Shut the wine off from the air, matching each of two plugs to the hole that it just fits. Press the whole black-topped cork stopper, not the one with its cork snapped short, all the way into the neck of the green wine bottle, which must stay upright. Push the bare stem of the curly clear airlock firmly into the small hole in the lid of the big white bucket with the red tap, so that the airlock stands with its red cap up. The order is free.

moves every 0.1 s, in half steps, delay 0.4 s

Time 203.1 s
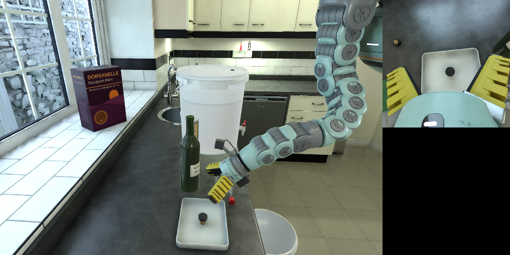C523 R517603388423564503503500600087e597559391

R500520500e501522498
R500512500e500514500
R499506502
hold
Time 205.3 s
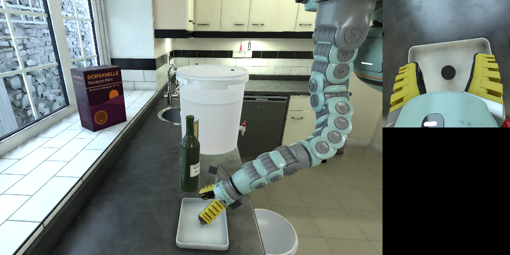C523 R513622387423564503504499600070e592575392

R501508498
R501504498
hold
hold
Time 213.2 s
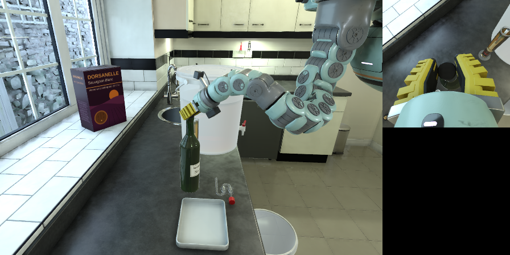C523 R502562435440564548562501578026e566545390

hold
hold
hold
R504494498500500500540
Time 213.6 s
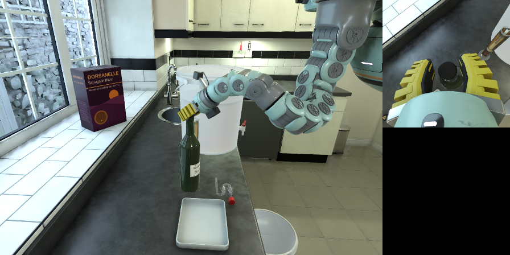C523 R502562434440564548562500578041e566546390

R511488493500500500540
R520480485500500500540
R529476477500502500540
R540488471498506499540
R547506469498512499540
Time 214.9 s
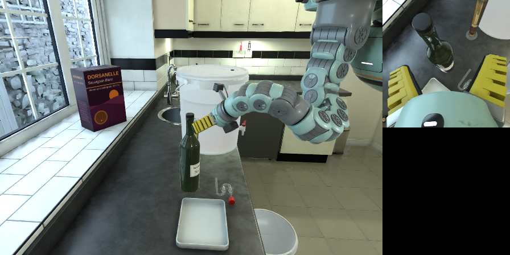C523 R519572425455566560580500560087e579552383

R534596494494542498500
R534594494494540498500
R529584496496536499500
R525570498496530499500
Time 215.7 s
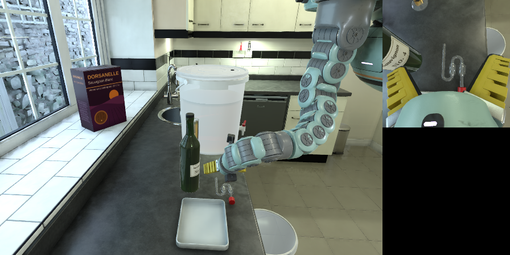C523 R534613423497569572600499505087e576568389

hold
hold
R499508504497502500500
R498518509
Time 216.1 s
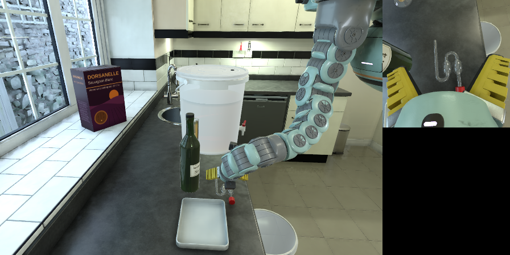C523 R536619423503570571600499496087e573569391

R499532514494502501500
R499542514492502501500
R497548516493504502500
R497550513493504502500
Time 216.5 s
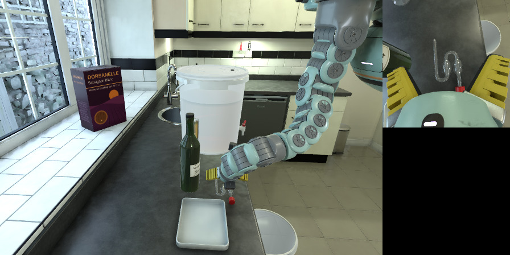C523 R536619423504571570600499495087e572569391

R498542509
R497530503
R500518500
R502512501
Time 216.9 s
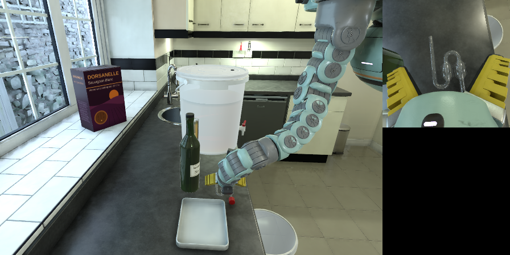C523 R536629426506574567600499493087e570572396

hold
hold
R498500499
hold
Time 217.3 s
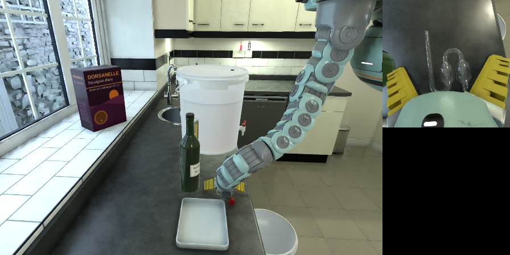C523 R535635427505575566600500492087e566573399

R500500500500500500460
R500500500500500500460
R500500500500500500460
hold
hold
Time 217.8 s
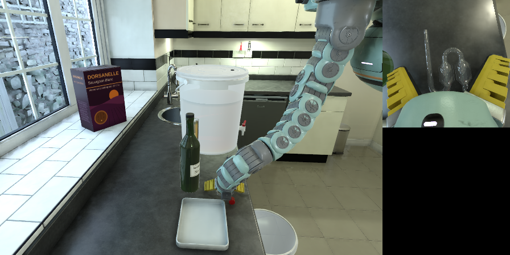C523 R536636427505575565600500492087e566573399

R500500500500500500460
R500500500500500500460
R500500500500500500460
R500500500500500500490
R500500500500500500490
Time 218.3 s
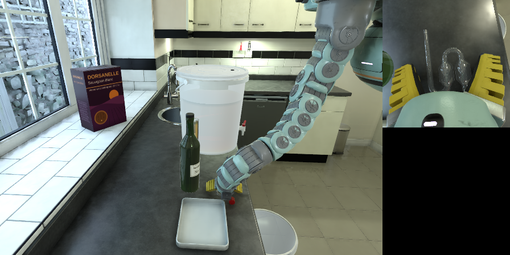C523 R535636427505575565600500492074e566573399

R500500500500500500490
hold
hold
hold
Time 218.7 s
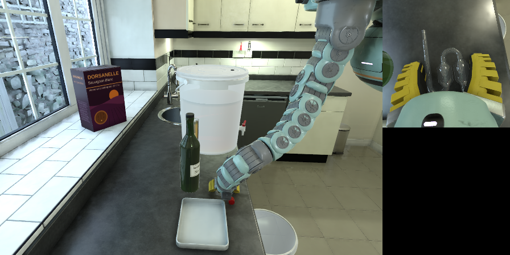C523 R536636427505575565600500492063e566573399

hold
R500496500
R500484500e504488501
R500468500e503472500
R498456499e500458500
R501448498e504452495
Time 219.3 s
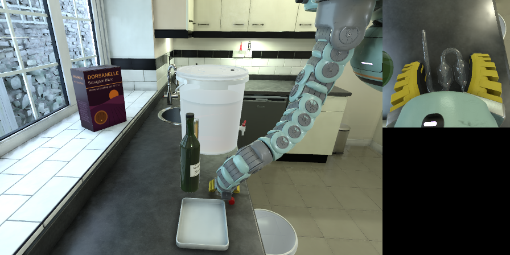C523 R536636427505575565600500492063e566573400

R503446500e505452497
R502452501e501454498
R499460502e497458500
R497460500e499460502
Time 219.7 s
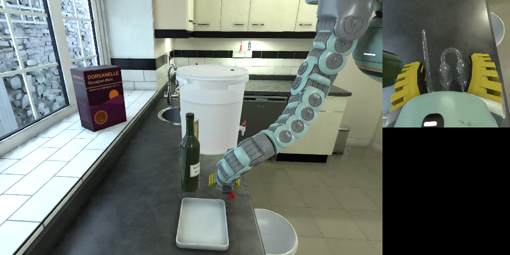C523 R535628427505575565600500492063e567568399

R497462500e497458503
R501474498e491460505
R503490500e494478501
Re500496503
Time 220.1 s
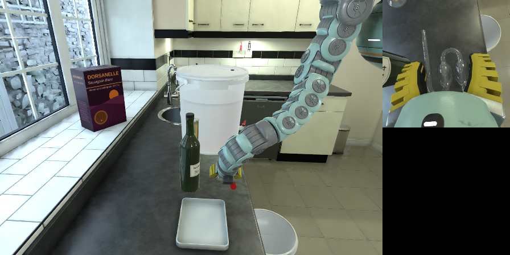C523 R536618427505575566600500492063e568558399

Re502504501
Re500498503
Re498490506
R504508501501500498500
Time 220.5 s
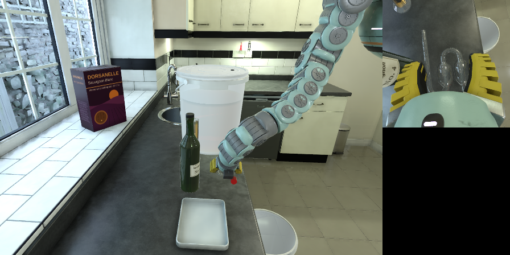C523 R536613427505575565600500492063e566551399

R518524507
R507508504
R498488499e503490497
R503478500e502476501
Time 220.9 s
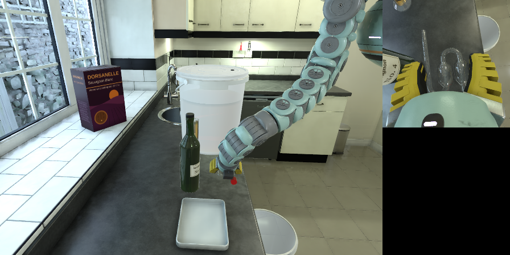C523 R535613426505576565600500492063e566550398

R500470500e499470502
R500476500e500474503
Re500490500
R500498500
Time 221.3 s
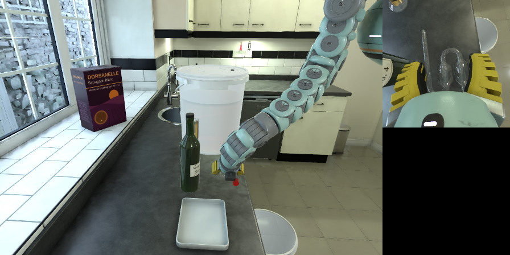C523 R538615427506575566600498493063e566551399

hold
hold
hold
R497490503499502504500
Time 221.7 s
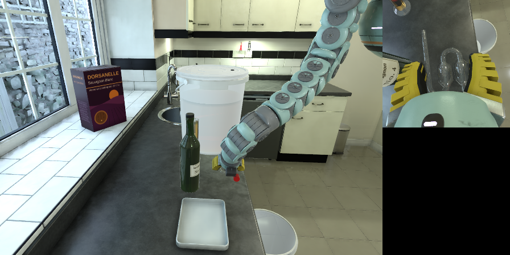C523 R538611427506575566600498493063e566546400

R500476510500508510500
R505458519503514515500
R507446526505516519500
R506430536505522525500
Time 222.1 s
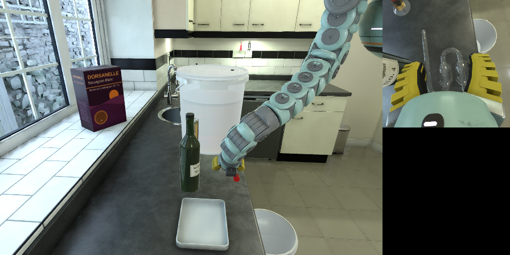C523 R537611427506575566600499493063e566546400

R506416544507530529500
R500408550510536529500
R494406552510540529500
R482404550510542529500e479484513
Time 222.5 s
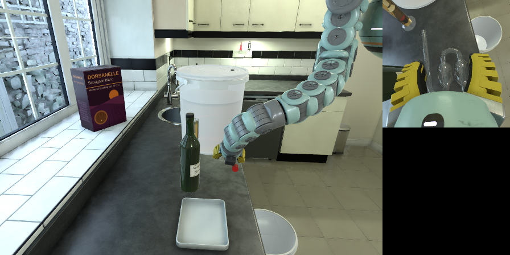C523 R539601432504575566598511482063e572543393

R473404548508542528500e462494523
R466404547508544528500e446494531
R465406546508546528500
R465404546507546529500
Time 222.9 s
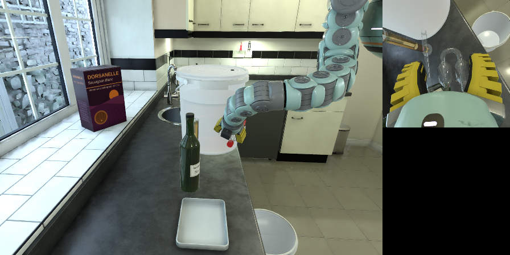C523 R539582443506573568585533458063e573534391

R468404549509548530500
R472406550509548533500
R476408551509546533500
R480414556509544536500
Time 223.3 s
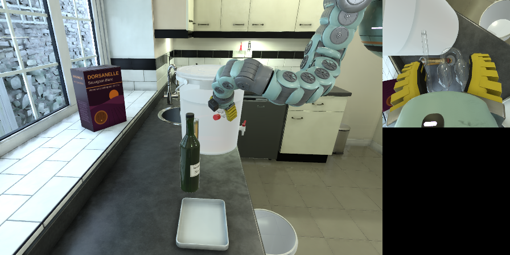C523 R533561453514570569558551437063e563531396

R485420565508542538500
R490432572505538541500
R495442579504536545500
R503456581503532547500e497450563
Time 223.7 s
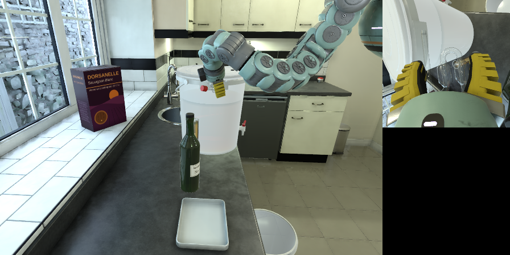C523 R528541464521571568519565426063e549521406

R509466583500530550500
R515474585499528554500
R521480582498526553500
R527488571498524553500
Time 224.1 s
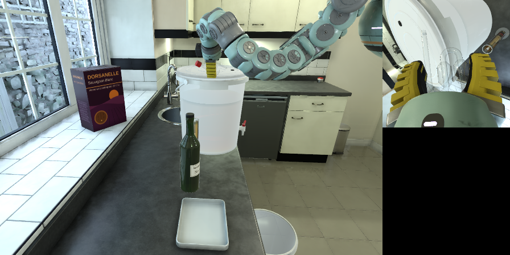C523 R526527480517574565477567430063e540512420

R531490570498520556500
R535490565498518556500
R537488562499514554500
R536486553501512552500
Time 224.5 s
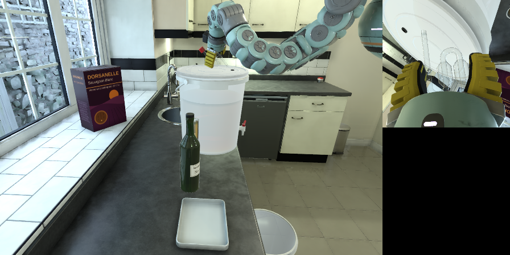C523 R529523495504578563444553437063e542505433

R536488548500510547500
R526492534500508534500
R518494522499504523500
R508496512500502513500
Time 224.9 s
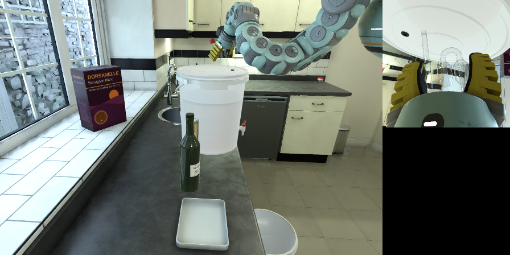C523 R537520511477574563418520447063e549503443

hold
hold
hold
R503500505
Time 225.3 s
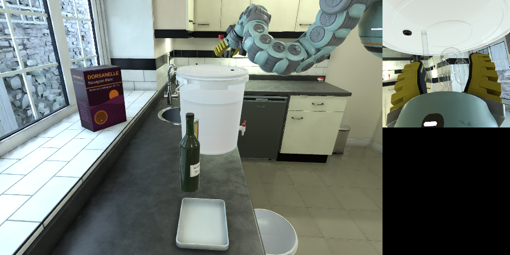C523 R542519517464568564413501451063e555502448

R507502514e503514518
R514506524503500500500e510522535
R519508534e515524541
R524510540
R522506539
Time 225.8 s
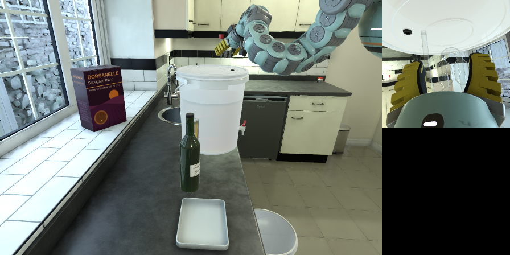C523 R543518518463567565413499451063e555502449

R517504530
R512504517
R506502508
Re505514512
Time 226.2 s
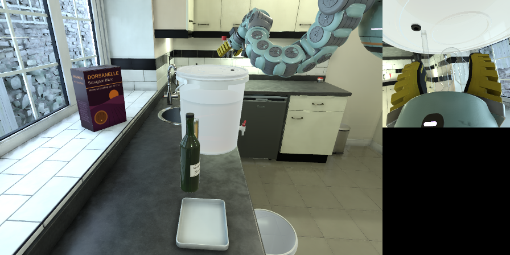C523 R547520525463566565413500451063e559506457

hold
hold
hold
hold
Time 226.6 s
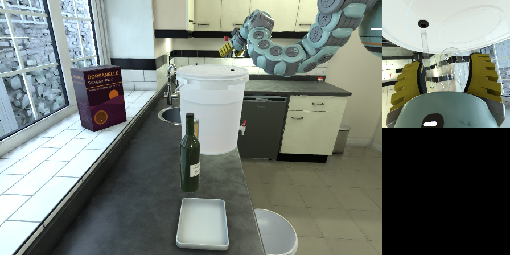C523 R550521529463566565413499451063e562507461

R498506499
R497510500
R497510500
R500508500
R500508500
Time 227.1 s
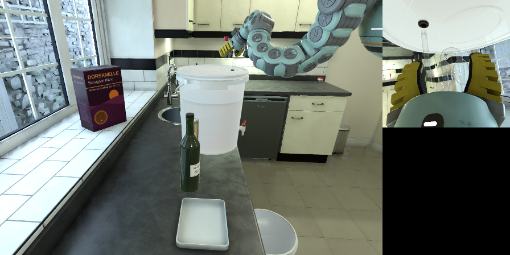C523 R550521529463566565413499451063e562508462

R500508500
R500508500
R500506500
R500504500
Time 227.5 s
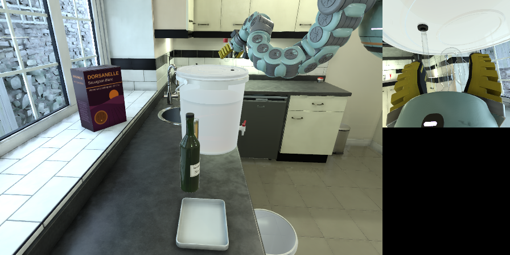C523 R549523529463566565413499451063e562510461

R500504500
R500504500
R500504500
R500506500
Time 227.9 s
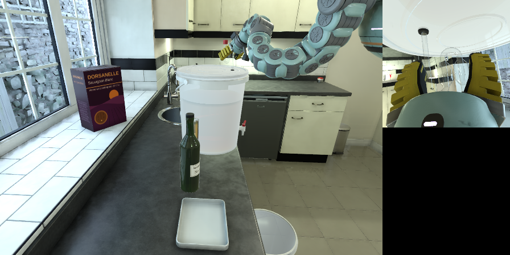C523 R549524529463566565413499451063e562511461

R500506500
R498508499
R498510499
R501502498500500500500
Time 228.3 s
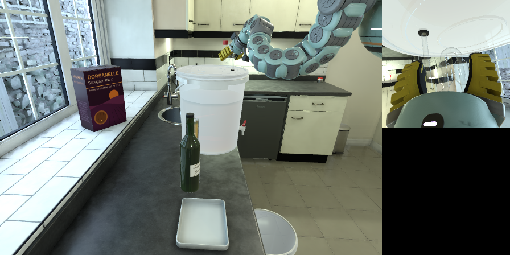C523 R549525529463566565413499451063e562511460

R500500497
hold
hold
hold
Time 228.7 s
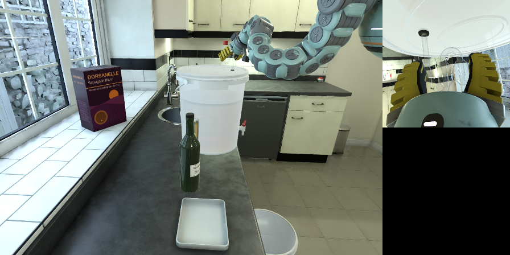C523 R549525530463565566413499452063e562511460

hold
R500502500498498499522
hold
hold
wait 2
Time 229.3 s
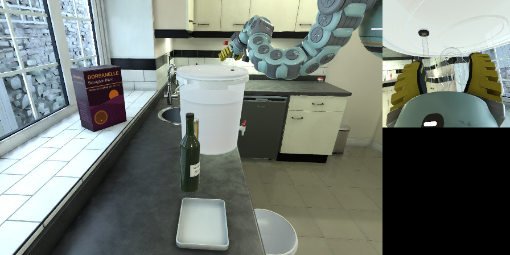C523 R549525529463565566412499452063e562511460

R499498502
hold
hold
hold
